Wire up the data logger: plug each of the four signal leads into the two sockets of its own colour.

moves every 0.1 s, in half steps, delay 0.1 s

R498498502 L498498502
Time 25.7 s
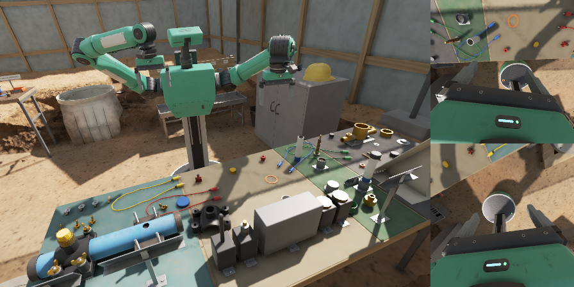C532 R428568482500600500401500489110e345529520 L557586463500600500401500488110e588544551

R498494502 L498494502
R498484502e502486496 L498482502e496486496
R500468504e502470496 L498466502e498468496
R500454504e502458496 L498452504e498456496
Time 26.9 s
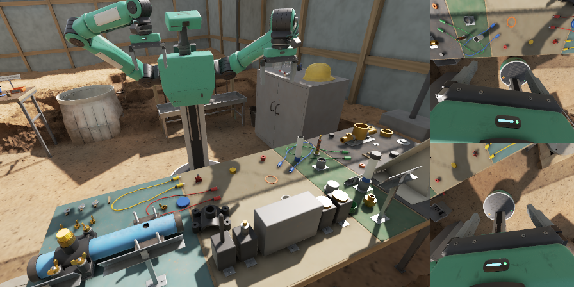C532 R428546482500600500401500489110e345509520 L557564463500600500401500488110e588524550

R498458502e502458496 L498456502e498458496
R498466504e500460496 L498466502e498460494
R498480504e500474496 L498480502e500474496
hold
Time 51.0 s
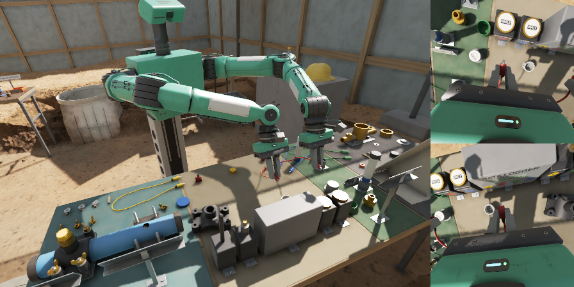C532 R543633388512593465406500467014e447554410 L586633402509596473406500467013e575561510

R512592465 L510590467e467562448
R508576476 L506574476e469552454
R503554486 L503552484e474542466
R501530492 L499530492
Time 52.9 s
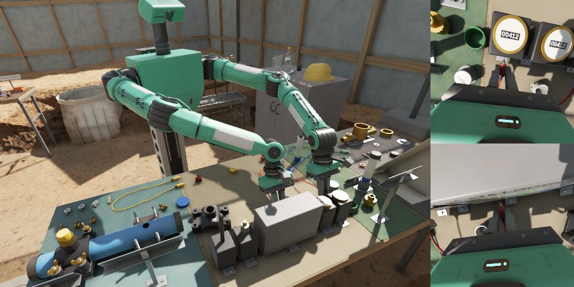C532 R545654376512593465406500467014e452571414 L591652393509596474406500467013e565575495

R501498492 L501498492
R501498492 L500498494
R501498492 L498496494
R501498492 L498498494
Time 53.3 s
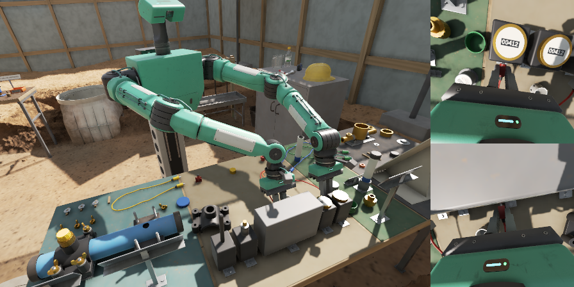C532 R546654375511593466405500468014e454572416 L591652391509596475406500467013e563576493

hold
L498498496
hold
hold
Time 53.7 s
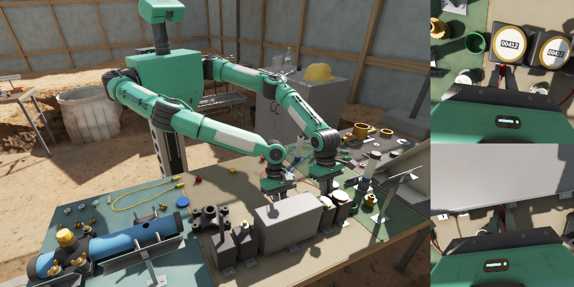C532 R546654375511593466405500468014e454573416 L591652391509596475406500467013e562576492

R501498490496498498500 L501498492488500495500
R503498486494498498500 L503496486480500493500
R505500480492500495500 L505496480480500493500
R506500476490500495500 L506496476486500495500
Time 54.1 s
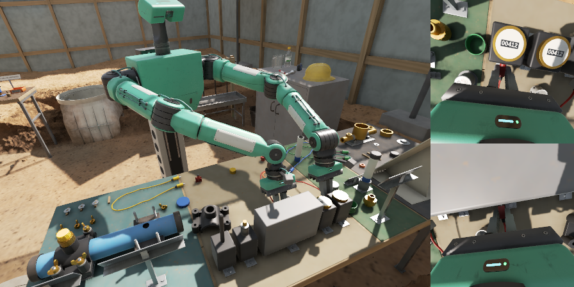C532 R546654374511593465405499468014e454573416 L592653390511595469406500467013e564576495

R503498480 L503494480
L503494482492500497500
R505498482
hold
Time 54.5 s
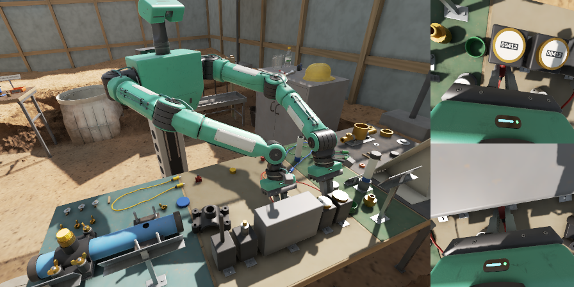C532 R546654373512592463405499468014e455574417 L592653389512593466406500467013e564577495

hold
R501498490500500498500 L501494490498500500500
R498496498506500498500 L498492498504500500500
R498496502 L496492502
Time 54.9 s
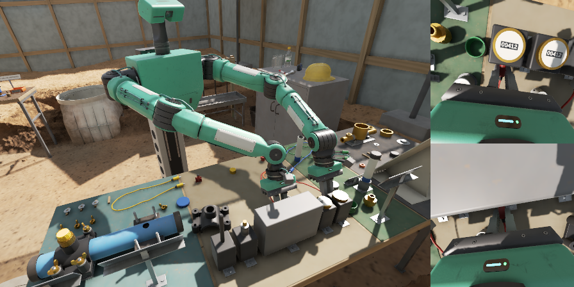C532 R546654373512592463405499468014e455574417 L592653389512594467406500467013e564577495

R496498504 L496492504
L496494504
L496494504498500500500
R496496502500500500500
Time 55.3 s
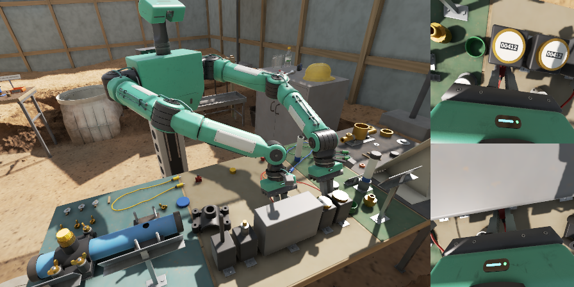C532 R546654373512593465405500468014e454572415 L592653389512594468406501467013e565576496

hold
hold
hold
R496496504
R495496508
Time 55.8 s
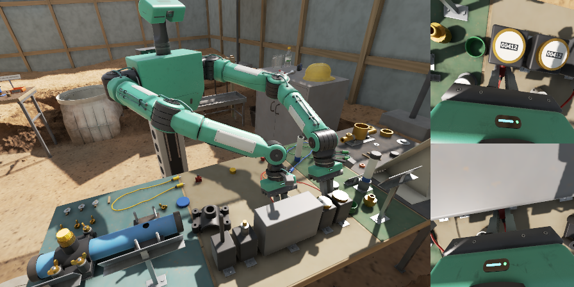C532 R546654373512593465405500468014e454572415 L592653389512594468406500467013e565576496

hold
hold
R495496508502500500517 L496494506500500500517
hold
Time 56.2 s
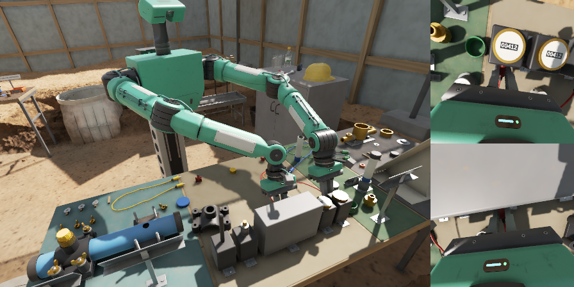C532 R546654373512593465405500468014e453572415 L592653389512594468406500467013e566576496

hold
hold
R496496500 L496496500
R496478504 L494476504e500486496
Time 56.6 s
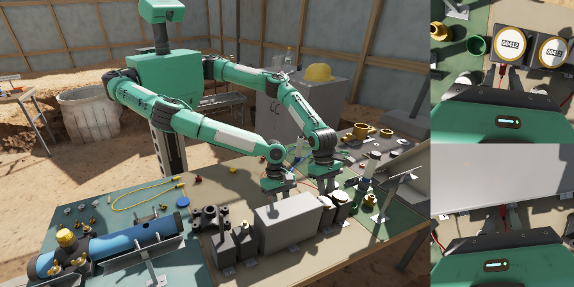C532 R546654374512593466405500468031e454572416 L592652390512594468406500467030e566576497

R493450508 L493450508e508472505
R489416513500502500503 L495416516e517456517
R487394519500508500500 L496394524500496500500
R482388533500530500500 L503386544500486500500
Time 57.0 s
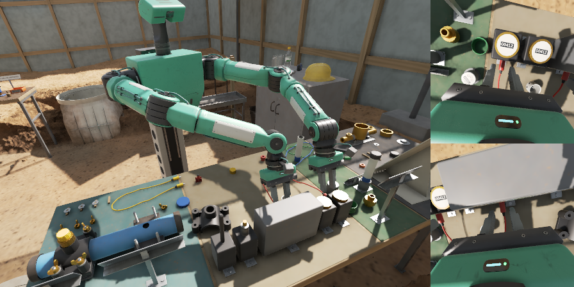C532 R545639376511593465405500470034e450561412 L591637392512594468406500466030e570566502

R475398542500556500500 L514396565500474500500e535434554
R471422552500580502500 L527420582500462500500e534438566
R468448556500596502500 L534448592500456500500
R468474558500604500500 L536474597500452500500
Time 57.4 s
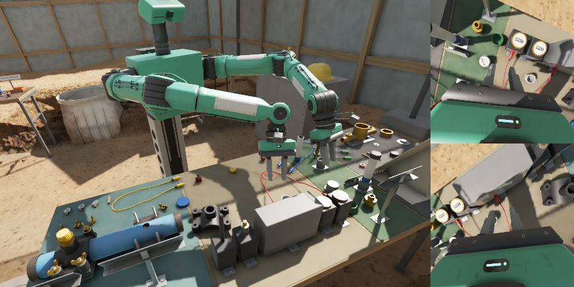C532 R541623385495593464401500513034e451552414 L595621405519594470415500447030e576555512

R468486556500604500500e541504543 L538486593500452500500
R466492558502604500500e538512537 L536492593500452500500
R468490558500604500500 L534492592500452500500
R472492562500604500500 L530490590500452498500
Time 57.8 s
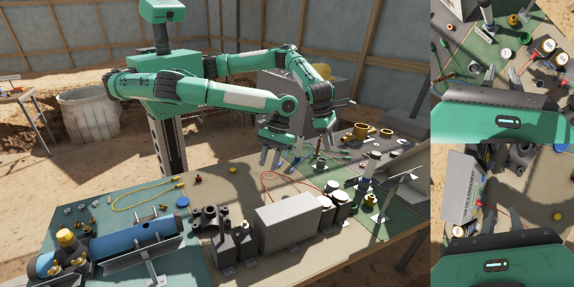C532 R535620397472593477436500577034e458550421 L604619425528594478438500422030e582551528

R478492565500604500500 L524492586500452498500e511492549
R485492569502604500500 L515492581500452498500e507488541
R489492571502604500500 L505492574500452500500e506492536
R495492574500602500500 L496490568500452500500e504496526
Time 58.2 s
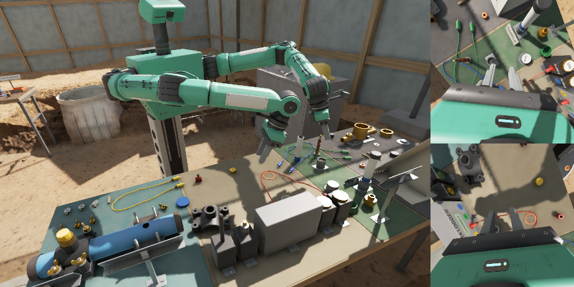C532 R532618412464593506515499599034e460553422 L609618444535593490473500404030e585548542

R501492574500604500500 L490492563502452500500e503496522
R507492577500604500500 L482492557502454498500e501494514
R511492579502604500500 L476492555500452498500e501496514
R517490579502604500500 L469490550500452498500e499494508
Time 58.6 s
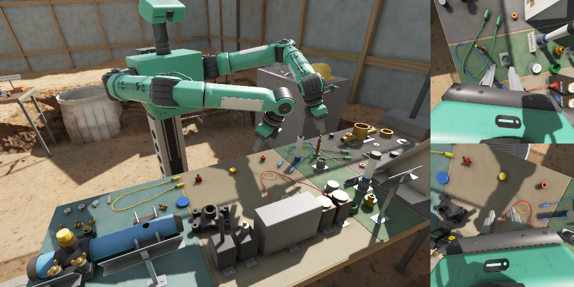C532 R534617428477593529578500563034e454552416 L606616457537593502507500400030e586546548

R519490579502604500500 L465492548500452500500
R521492580502604500500 L463492548500452500500
R521492578500604500500 L461492548502452500500
R521492574500600500500 L461492546502454498500
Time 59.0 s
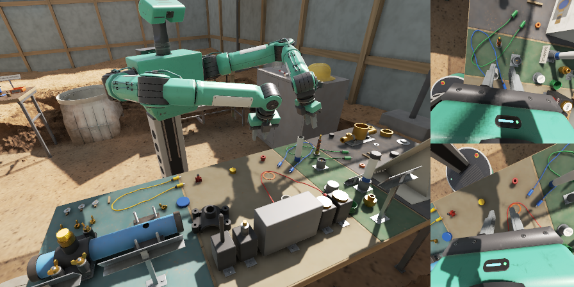C532 R538616443499593537600500503034e448549412 L600615466535593513536500407030e586546550

R520492567500596498500 L463492542500456498500
R515494553502580498500 L470494534500464500500e500496504
R511494541502560500500 L476494527500474500500
R505496520502534500500 L485496513502484500500
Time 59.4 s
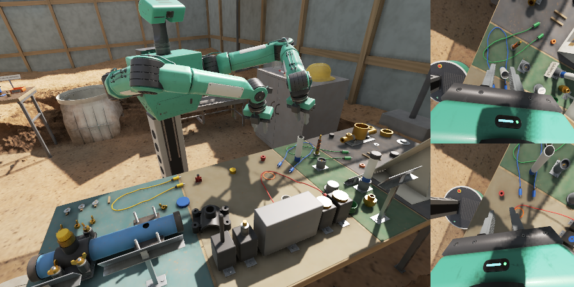C532 R543614456523593530580500440034e445536413 L593614474530593523563500422030e586545553

hold
R496498498500502500500 L496498500
hold
hold
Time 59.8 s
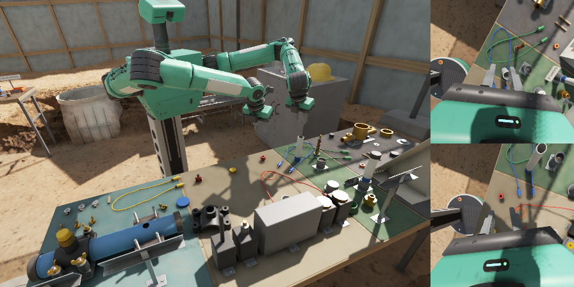C532 R543614457524593529576500435034e446534414 L592614474529593525565500424030e586545552

hold
hold
R498500500
hold
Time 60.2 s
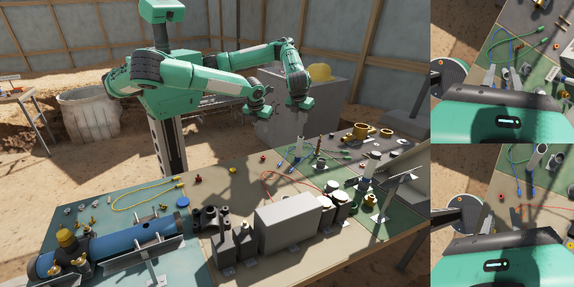C532 R543614457524593529577500436034e446534414 L593614475529593525565500424030e586545552

hold
hold
B499498499
B495492496
L496496502 B488483490
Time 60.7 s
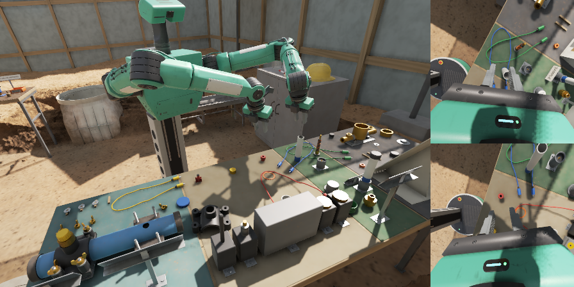C532 R542615457524593529576501435034e444534414 L592615474528593525565501424030e585545552

B481474484
B475465479
B470457475
B466451471
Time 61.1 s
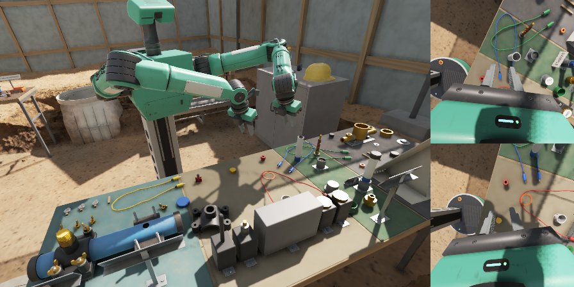C532 R524614451525593528573500432034e427534413 L574614467530593523561500421030e574545546

B462447469
B460445467
B460445466
B461446467
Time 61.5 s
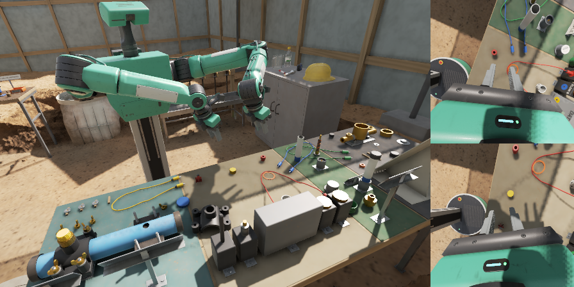C532 R483614443528593525566500425034e381534416 L535614453532592520552500415030e541545531

B462448469
B466452471
B471458474
B476465479
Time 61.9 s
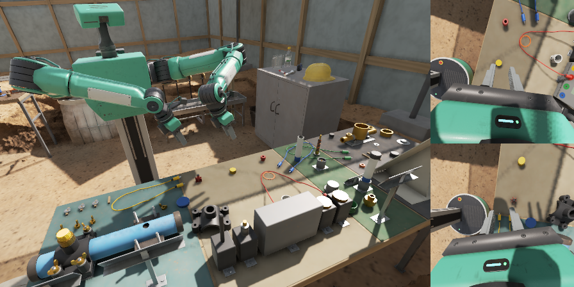C532 R450614440531593522559500419034e346534421 L502614445534592517545500411030e515545522

B481474485
B488484490
hold
hold
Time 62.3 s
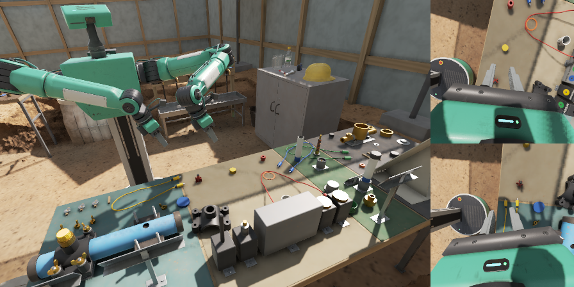C532 R437614439531593521556500417034e333535424 L490614443535592516542500409030e505545520

hold
hold
hold
hold
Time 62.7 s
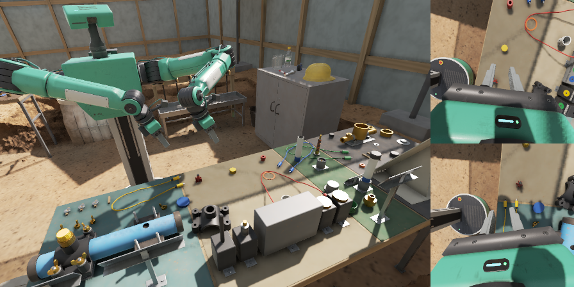C532 R439615439531593522556500417034e333535424 L491615443534593517542501409030e505545520

hold
hold
hold
R498520500 L498492502
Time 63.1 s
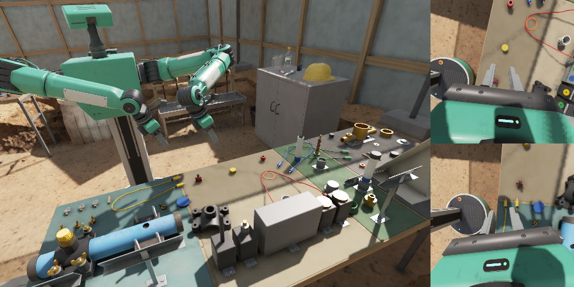C532 R438615439531593521556500417034e333534424 L491614443534593516542500409030e505545520

R496544500 L496488502
R496576500 L498508500498498500500
R498596500 L498532500
R500592500 L500542502
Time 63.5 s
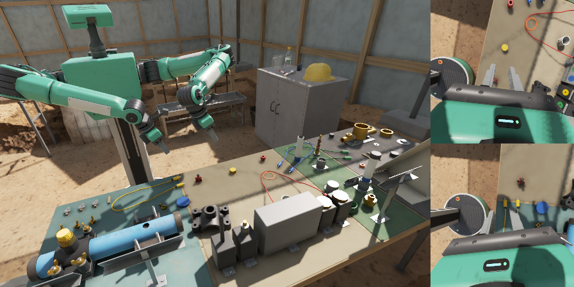C532 R438626439531593522556500417034e334539423 L491615443534593516543500410030e505545520

R500570500 L498534502
R498534502498498500500 L498516502
R496510502
hold
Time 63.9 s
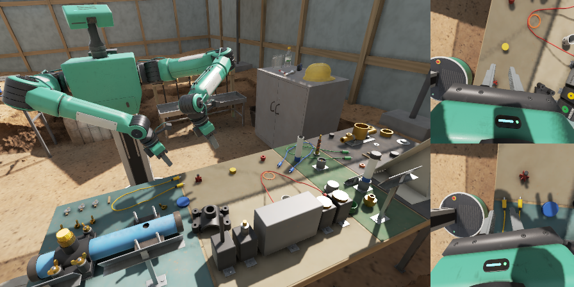C532 R438639439530593521557500418034e338548422 L491621443534593516543500410030e506548519

hold
hold
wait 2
R496498502 L496498500
R496498500
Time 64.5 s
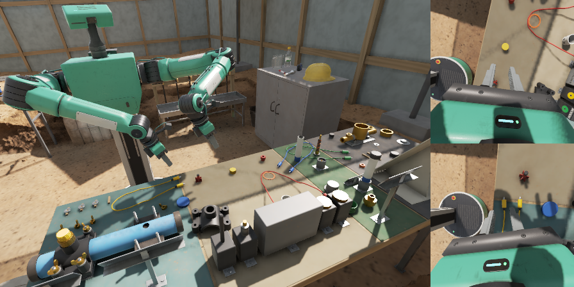C532 R438639439530593521557500418034e338548422 L491621443534593516543500410030e506548519

L496498500
hold
hold
hold
R502518504
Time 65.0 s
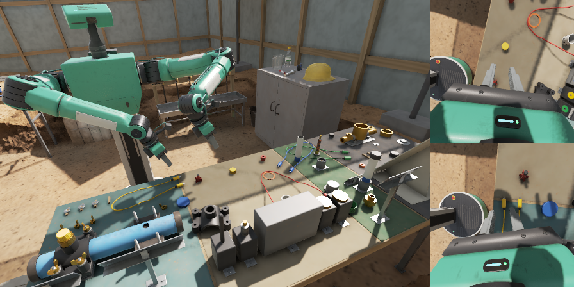C532 R438639438530593521557500418034e337548422 L491621442534593516543500410030e505548518

R508540507500500498500
R511560511
R515570511
R511572509
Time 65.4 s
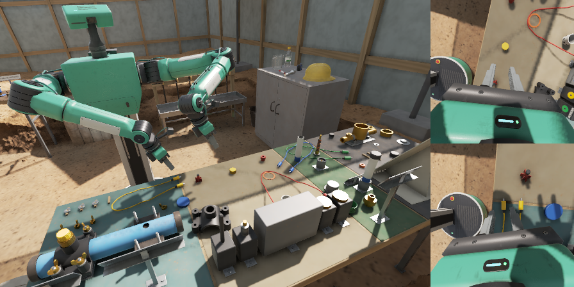C532 R441648439531593522557500418034e342556424 L491621442534593516543500410030e505548518

R508566507
R502548504500502498500
R500532502
R498522502
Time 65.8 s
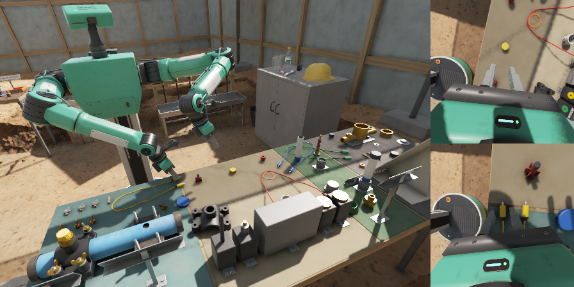C532 R442660440531593522557500418034e344563425 L491621442534593516543500410030e505548518

R498518502
hold
R498502500
R498502500500500500467
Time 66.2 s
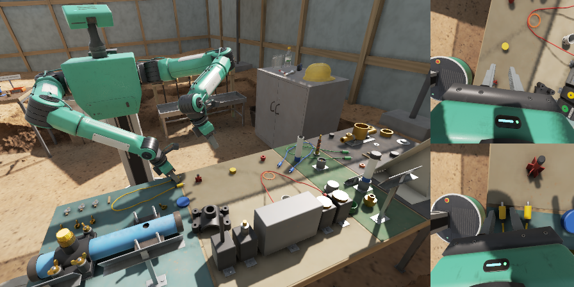C532 R442664441532592522557500418034e345565425 L491621442534593516543500410030e505548518

hold
R498502500498500500500
hold
hold
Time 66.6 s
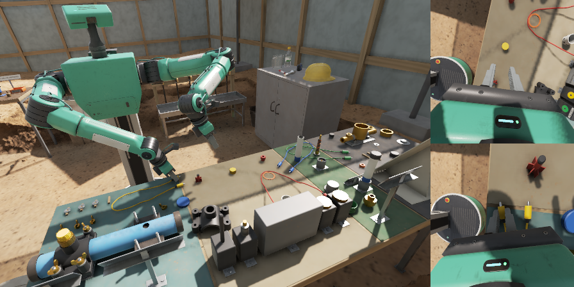C532 R442664441531593521557500418014e345565425 L491621442534593516543500410030e505548518

hold
R492480497
R484454495
R476422492 L496496502
R466404496 L490496501
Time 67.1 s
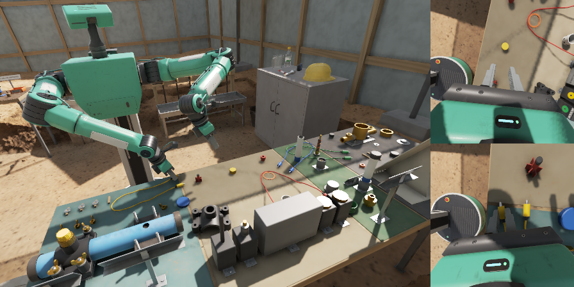C532 R441658440531593521557499418014e342559423 L491622442534593516543500410030e505548518

R456394495 L482498497
R444398498502500500500 L472502492
R432406502502500498500 L461504487e486496467
R424414505502500498500 L451506485
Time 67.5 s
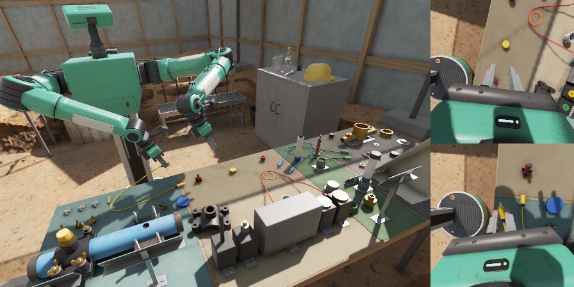C532 R431637439532592521556499417014e329542420 L487622441534593516543500410030e504548515

R415420509502500498500 L445504482
R413422510504500498500 L439506480
R413424510 L431512477
R417426511502498498500 L423520475e468506438
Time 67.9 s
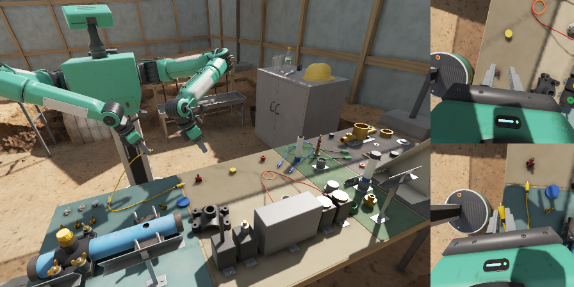C532 R414621440534591522556499417014e310529418 L475624437534593516543500410030e500548506

R433442508502498498500 L414530470e461510429
R451460507 L406540468e453518423
R474480504 L406548468e449528423
R490490501 L414548470e449528429
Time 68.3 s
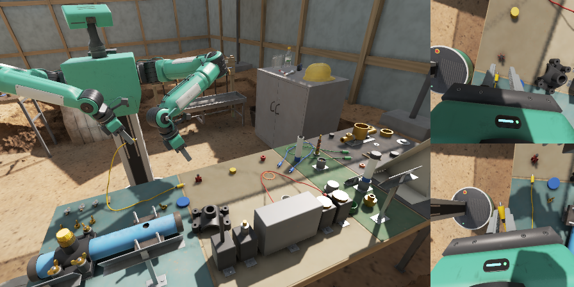C532 R403611441535591523557499418014e299525419 L460630431534593516543500410030e494550495

L429540477
L447528485
L470514492
hold
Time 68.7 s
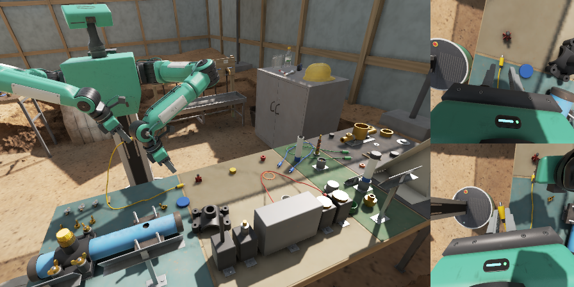C532 R402610441535591524557500418014e298524419 L445639426534593516543500410030e485555483

hold
hold
hold
hold
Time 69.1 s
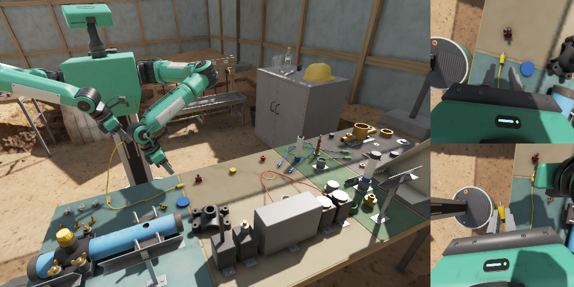C532 R402610441535591524557500418014e298524419 L444639425534593516543500410030e484556482

hold
hold
L500498502
hold
L500498502
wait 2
L506518504
L514538507
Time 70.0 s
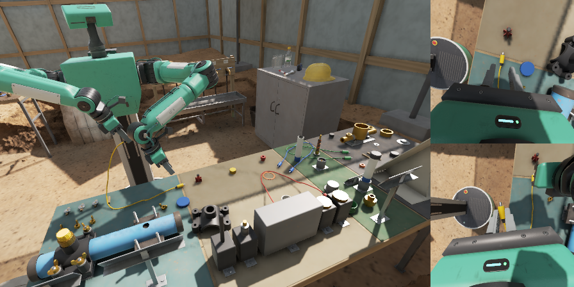C532 R402610441535591524557500418014e298524419 L444639425534593516543500410030e484556482

L519560509
L521568509500498500500e500536498
Re498512496 L518570507e496534496
L512562505
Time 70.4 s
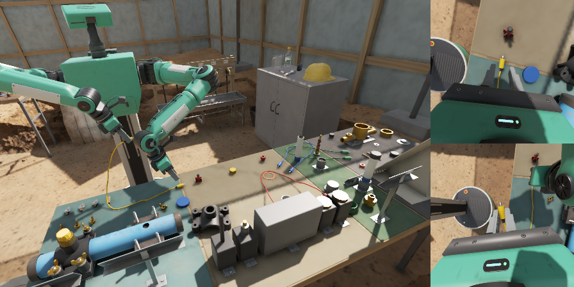C532 R402610441535591524557500418014e298524419 L448652427534593517544500410030e485563482

L504546504
L500530502
L498522502
L498518502
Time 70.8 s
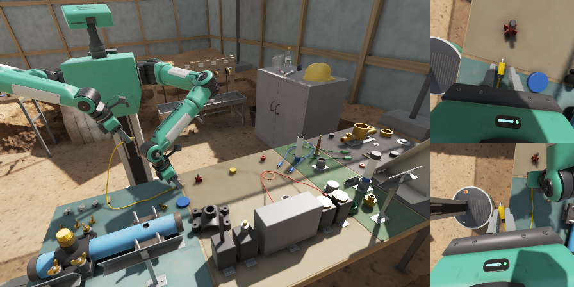C532 R402610441535591524557500418014e297525419 L449662427534593517544500410030e484568482

hold
hold
L500502502500500500470
hold
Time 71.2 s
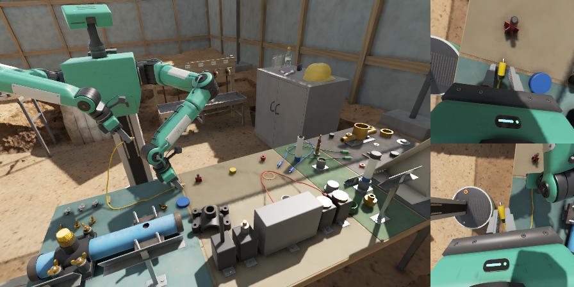C532 R402610441535591524557500418014e297525419 L449663427534593516544500410030e484569482

hold
hold
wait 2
L492478499
L482452495
